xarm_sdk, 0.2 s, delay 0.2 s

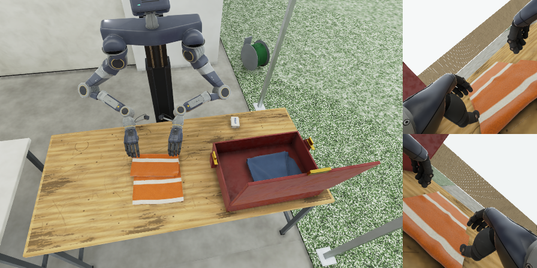R 472 -180 91, 46 3 -89, 89 5 46, 46, tips 15 16 124, 21 77 125, 4 78 126, -13 78 122, -27 80 109. L 497 16 91, 44 -14 -89, -85 26 -46, 46, tips 14 -16 124, 21 -77 125, 4 -77 125, -12 -78 122, -27 -80 110. Base. Camera 1267 9 1262, -59 13 -80, 18 98 3
right.set_servo_cartesian([471.6, -180.2, 90.6, 152.6, -0.1, 93.3])
right.set_gripper_position(407)
right.move_thumb(15.2, 16.4, 124.4)
right.move_index(21.1, 77.2, 125.3)
right.move_middle(3.9, 77.5, 125.6)
right.move_ring(-12.8, 77.9, 121.6)
right.move_little(-27.2, 80.4, 109.0)
left.set_servo_cartesian([497.2, 16.5, 91.0, -152.7, 0.0, -107.1])
left.set_gripper_position(409)
left.move_thumb(14.5, -16.2, 124.0)
left.move_index(21.1, -77.3, 125.3)
left.move_middle(4.1, -77.4, 125.2)
left.move_ring(-12.4, -77.8, 121.7)
left.move_little(-27.1, -79.9, 109.6)
base.move(0.0, 0.0, 0.0)

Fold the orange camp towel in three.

right.set_servo_cartesian([473.0, -180.0, 89.5, 152.6, -0.1, 93.3])
right.set_gripper_position(410)
right.move_thumb(15.2, 16.1, 124.4)
right.move_index(21.1, 76.7, 125.3)
right.move_middle(3.9, 76.8, 125.6)
right.move_ring(-12.8, 77.6, 121.6)
right.move_little(-27.5, 80.0, 109.0)
left.set_servo_cartesian([498.7, 16.9, 89.7, -152.8, 0.0, -107.1])
left.set_gripper_position(407)
left.move_thumb(14.6, -16.6, 124.0)
left.move_index(21.1, -77.2, 125.3)
left.move_middle(4.1, -76.8, 125.2)
left.move_little(-27.0, -79.8, 109.7)
base.move(-49.8, 0.7, 0.0)
